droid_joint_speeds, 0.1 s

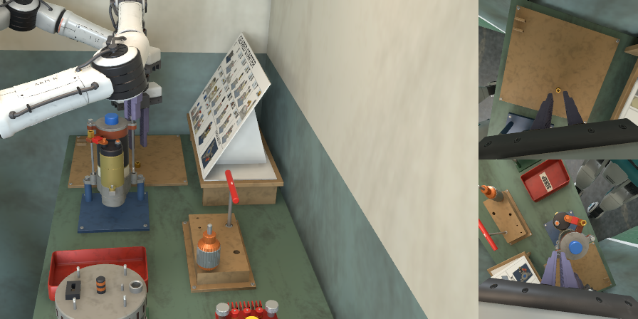R joints 103 11 -87 74 -79 99 -146, 494 -20 254, 0 0 -100, -50 86 0, 9. L joints 99 16 -122 60 -66 70 127, 588 153 77, 0 0 -100, 100 0 0, 26. Torso joints 359. Base. Camera -68 -1226 846, 52 71 -47, 82 -56 7

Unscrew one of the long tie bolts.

[-0.02, 0.01, -0.01, 0.02, -0.02, -0.02, 0.00, 1.00, 0.00, 0.00, 0.00, 0.00, 0.00, 0.00, 0.00, 0.80, 0.000, 0.000, 0.000, 0.00]
